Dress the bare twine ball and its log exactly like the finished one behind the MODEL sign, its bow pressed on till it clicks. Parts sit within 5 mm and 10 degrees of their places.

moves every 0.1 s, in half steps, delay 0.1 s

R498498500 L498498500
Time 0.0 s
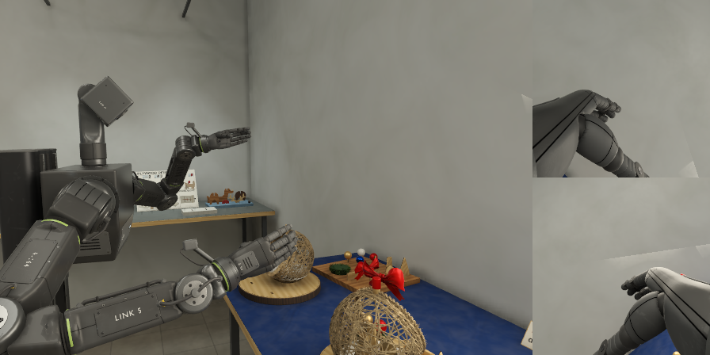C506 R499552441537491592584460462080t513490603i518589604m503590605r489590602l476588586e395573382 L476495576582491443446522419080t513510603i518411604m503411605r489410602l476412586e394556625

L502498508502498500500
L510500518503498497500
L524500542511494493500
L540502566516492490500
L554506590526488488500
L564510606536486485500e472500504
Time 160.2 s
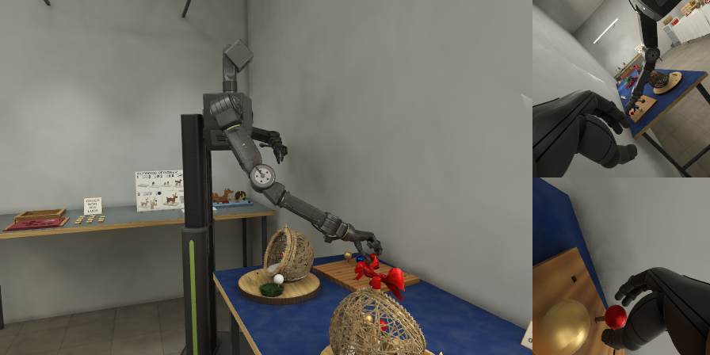C506 R595608580548582469581472552040t512513604i520566605m505566605r492534555l482533550e495537591 L518529742510591459478542588022t512478604i520444606m505443605r492466556l482467550e441478787

hold
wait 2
Rt500505500i500496500m500496500
Ri500495500m500495500
Rt500505500m500495500
Rt500504500i500496500m500495500
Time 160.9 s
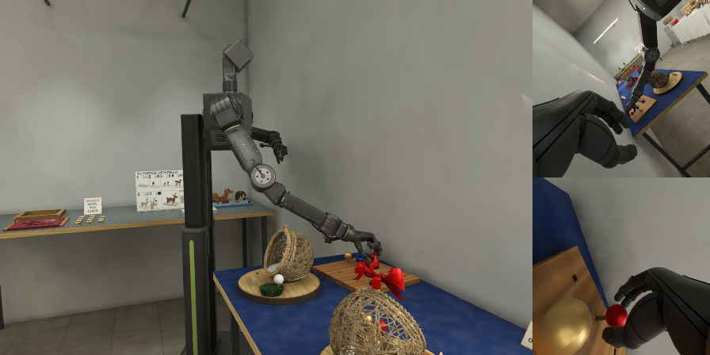C506 R595608580548582469581472552032t512517605i520562605m505562605r492534555l482533550e495537591 L518529742510591459478542588022t512478604i520444606m505443605r492466556l482467550e441478787

Rt500504500i500496500m500495500
Rt500504500i500496500m500495500
Rt500502500i500496500m500499500
Rt500499500i500496500
Rt500505499i500499500m500497499
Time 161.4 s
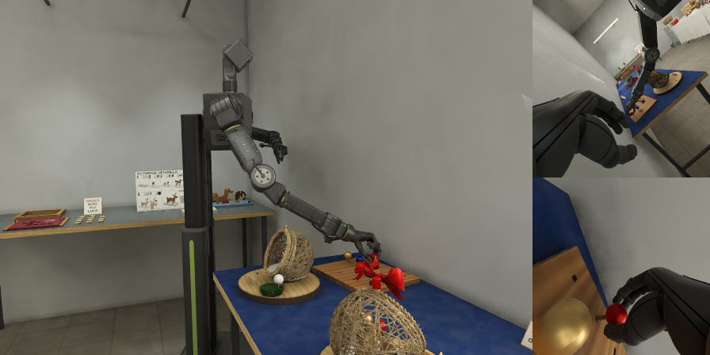C506 R595608580548582469581472552025t513520605i520557605m505558606r492534555l482533550e495537591 L518529742510591459478542588022t512478604i520444606m505443605r492466556l482467550e441478787

Rt501511497i499498499m500494498r500500498l500500498
R498498499t501512497i499498499l501500498
R498496500i499496499r500500497
R500492498i500495499m500494498l501500498
R500486498r500500498
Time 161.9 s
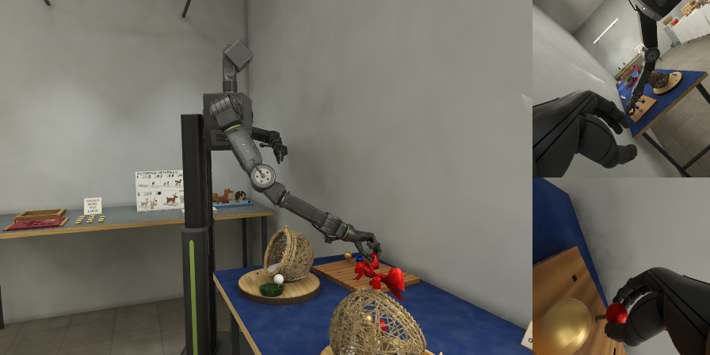C506 R595608580548582469581472552023t513521604i520557605m505557605r492534553l483533548e495537590 L518529742510591459478542588022t512478604i520444606m505443605r492466556l482467550e441478787

R499480496r500500498l500500498
R499470496t500511498i499495499r500500498l500500498e484490448
R496468501r500500498e483488444
R497470503r500500498l500501498e482492457
R497476503m500493498r500501498
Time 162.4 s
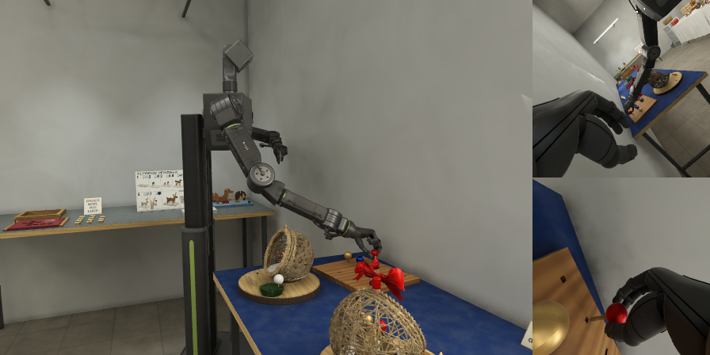C506 R595604579548582469581472552023t512521604i520557605m505557605r492533550l482533545e492535582 L518529742510591459478542588022t512478604i520444606m505443605r492466556l482467550e441478787

Rt501512497
Rr500501499l500501499
Ri499494499
Rt501513497r500501499
hold
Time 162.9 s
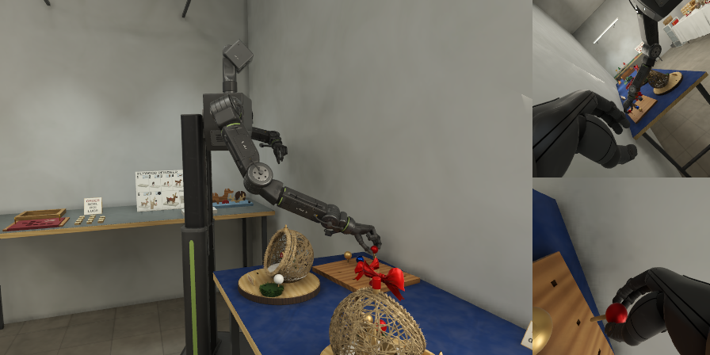C506 R595601580548582469581472552023t513521604i520557605m506557605r492534548l482534543e491536581 L518529742510591459478542588022t512478604i520444606m505443605r492466556l482467550e441478787

Ri499494498l500501499
Rr499501499
R498498499
R495492497500500498500
R490482494499500496500
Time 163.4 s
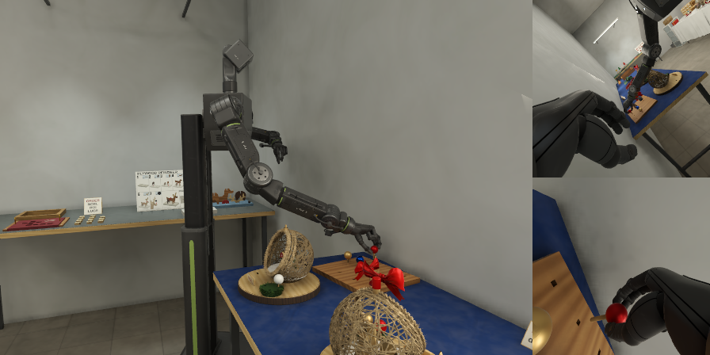C506 R595601580548582469581472552023t513521605i520557605m506557605r491536547l482535542e491536581 L518529742510591459478542588022t512478604i520444606m505443605r492466556l482467550e441478787

R479464482496498491500
R467442467492496485500
R453422447489494480500
R439410434486492477500
R427404427483488473500
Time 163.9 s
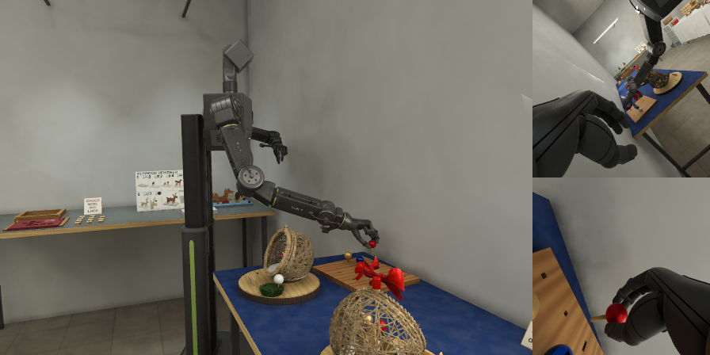C506 R591592574555577467577468554023t513521605i520557605m506557605r491536547l482536542e478537575 L518529742510591459478542588022t512478604i520444606m505443605r492466556l482467550e441478787

R420402424481488474500
R417404425480486476500
R413408426479486480500
R410410423477486483500
R405414422476486485500t502514496m499492497
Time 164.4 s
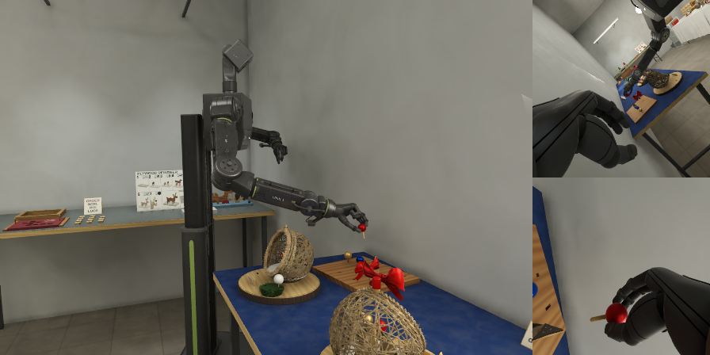C506 R578575560568563463568464563023t513521605i520557605m506557605r491536547l482536542e464526558 L518529742510591459478542588022t512478604i520444606m505443605r492466556l482467550e441478787

R403420420477488489500e442356411
R401424421475488491500
R397432420477488497500
R393440421478488501500
R390454425481488507500e564284458
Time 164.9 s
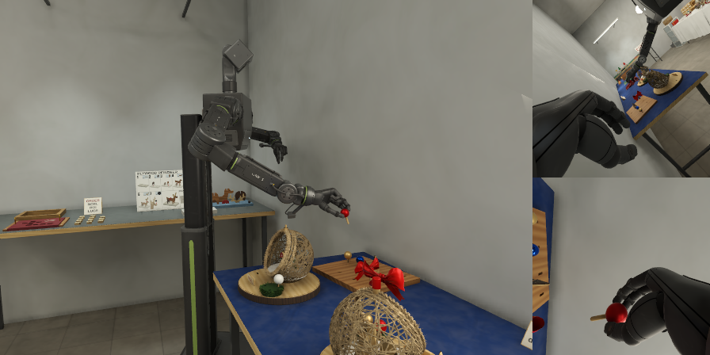C506 R556558543575552459560471575022t513522604i520557605m505556605r491536547l482536542e452491538 L518529742510591459478542588022t512478604i520444606m505443605r492466556l482467550e441478787

R389466430484490512500e594302480
R387484430490492517500e594348498
R382500427495494522500e570396508
R379522430504496524500t500513497e541450507
R379542438512496526500
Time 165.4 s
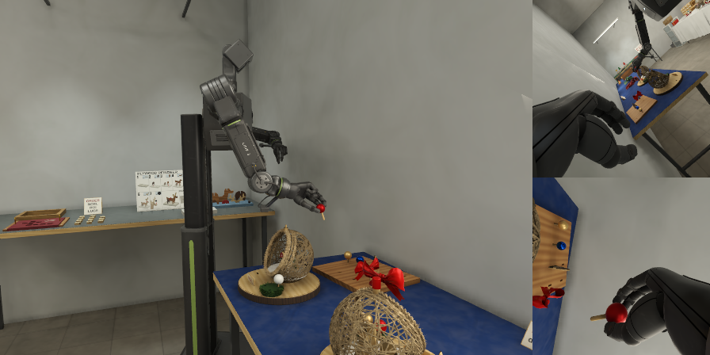C506 R534555530573556461556482581022t513522604i520557605m505556605r491536547l482536542e466463536 L518529742510591459478542588022t512478604i520444606m505443605r492466556l482467550e441478787

R383564450522498526500
R390582460529498526500
R401598472537498524500
R411606480540498523500
R423606485538500520500
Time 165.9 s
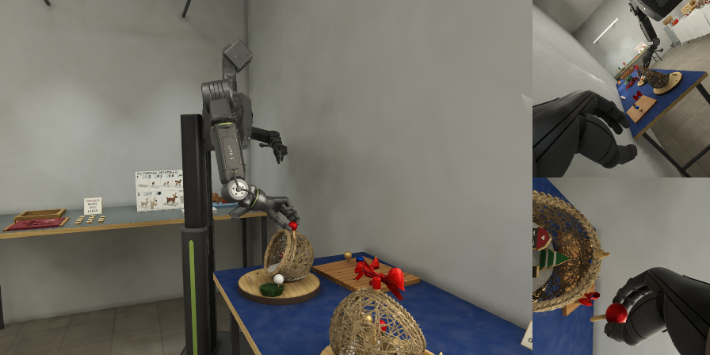C506 R514569522564573475557477579023t513521604i520557605m505556605r491536547l482536542e457475535 L518529742510591459478542588022t512478604i520444606m505443605r492466556l482467550e441478787

R434600489533500517500
R454584496524500513500
R474564504517500510500
R489540507
hold
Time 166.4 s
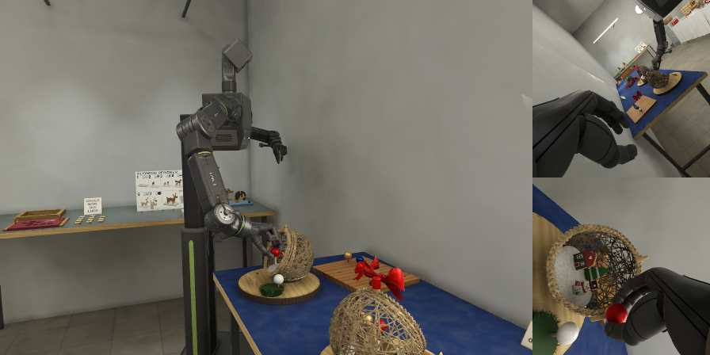C506 R503586520557581490559468574023t513521604i520557605m505556605r491536547l482536542e445497541 L517529742510591459478542588022t512478604i520444606m505443605r492466556l482467550e441478787

R499506502
hold
Rt499514497m500493498
hold
hold
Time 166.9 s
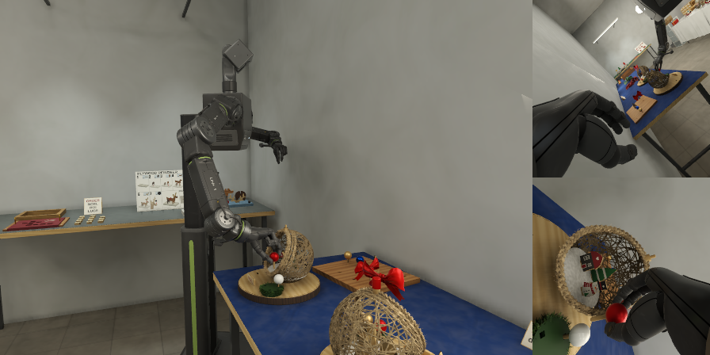C506 R503588521556582490560468574023t512521605i520557605m505557605r491536547l482536542e445497541 L518529742510591459478542588022t512478604i520444606m505443605r492466556l482467550e441478787

R498504500
R494510499
R485520499
R479530497498498500500
R473538498
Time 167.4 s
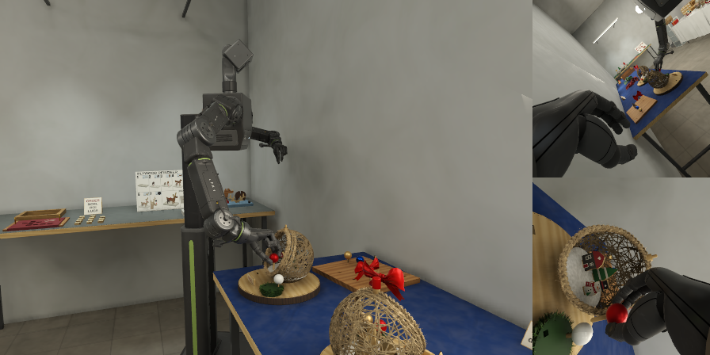C506 R502590521556582490559468574023t511521605i520557605m505557606r491536547l482536542e445500542 L518529742510591459478542588022t512478604i520444606m505443605r492466556l482467550e441478787

R472540496t502513496m500492497
R477538497498500500500
R479534499498500500500
R485526499
R491518498498498500500
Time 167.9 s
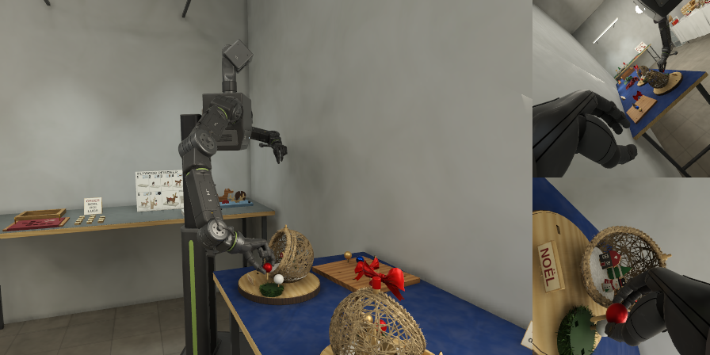C506 R497597520556582490559469575023t512521604i520557605m505557605r491536547l482536542e445509546 L518529742510591459478542588022t512478604i520444606m505443605r492466556l482467550e441478787

R494512499
hold
R498502500
hold
hold
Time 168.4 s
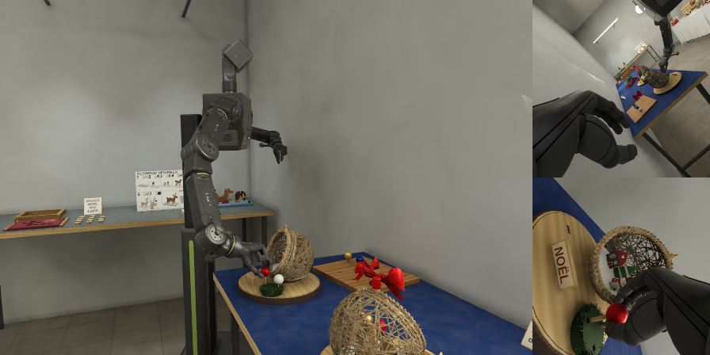C506 R496599520556582490558469575023t512521604i520557605m505557605r491536547l482536542e446511547 L518529742510591459478542588022t512478604i520444606m505443605r492466556l482467550e441478787

hold
R500502502500502498500
R500506502
R500508500
R500508500
R500510500
R499512502
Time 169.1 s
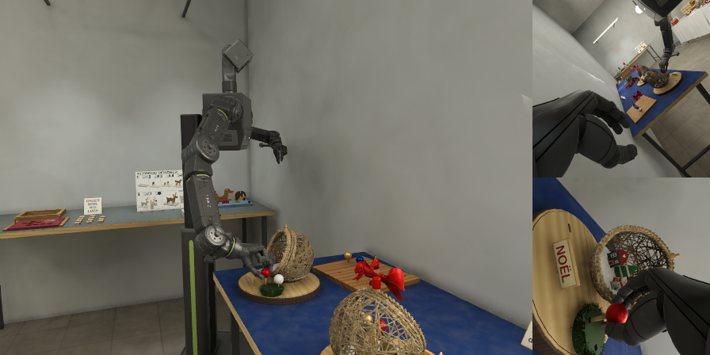C506 R496600520557582489559469575023t512521604i520557605m505557605r491536547l482536542e447513548 L518529742510591459478542588022t512478604i520444606m505443605r492466556l482467550e441478787

R500514500
R500514500
R500514500
hold
hold
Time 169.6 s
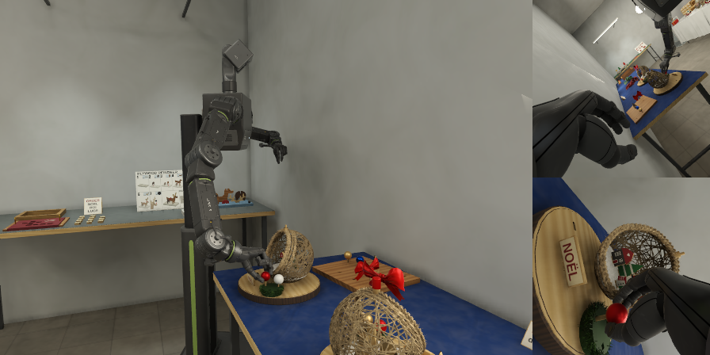C506 R496603520557582489559469575023t512521604i520557605m505557605r491536547l482536542e449517550 L518529742510591459478542588022t512478604i520444606m505443605r492466556l482467550e441478787

hold
hold
hold
Rt500506499i500497500m500497499
Rt500499500i500501500m500501500
hold
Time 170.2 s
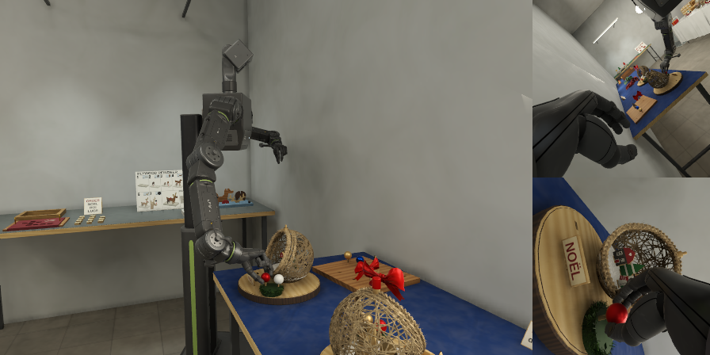C506 R496603520557582489559469575023t512521604i520557605m505557605r491536547l482536542e450517551 L518529742510591459478542588022t512478604i520444606m505443605r492466556l482467550e441478787

Rt500499500i500502500m500501500
Rt500498500i500502500m500502500
Rt500497500i500503500m500503500
Rt500496500i500504500m500505500r500498502l500499501
Rr500498505l501498504
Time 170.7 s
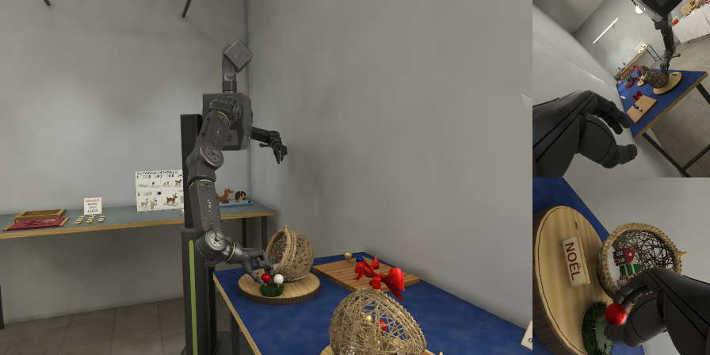C506 R496603520557582489559469575030t512518604i520560605m505560606r491536547l482535542e449517551 L518529742510591459478542588022t512478604i520444606m505443605r492466556l482467550e441478787

Ri500502500r500499504l500499503
Ri500501500r500500503l500499505
R498498500r500500502l500499503
R496496501l501499503
R490488502r500500502
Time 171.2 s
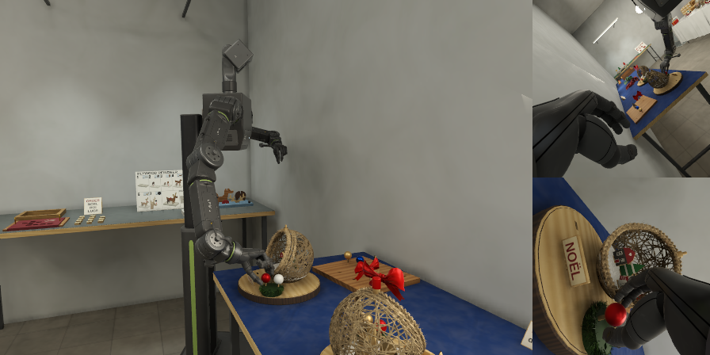C506 R496603520557582489559469575035t512515604i520563605m505564606r491534552l482533548e449517550 L518529742510591459478542588022t512478604i520444606m505443605r492466556l482467550e441478787

R484478504498500500500
R479468505r500500502l500500501
R473462508496498501500
R473462508
R478466509r500500501
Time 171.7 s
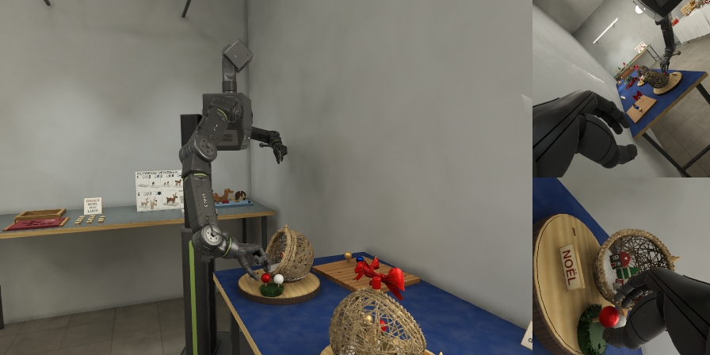C506 R492598520557582488559470575036t512515604i520563605m505564606r491534555l482533550e442507546 L518529742510591459478542588022t512478604i520444606m505443605r492466556l482467550e441478787

R485476506
R493486504500500502500
hold
hold
R498500500500500500500
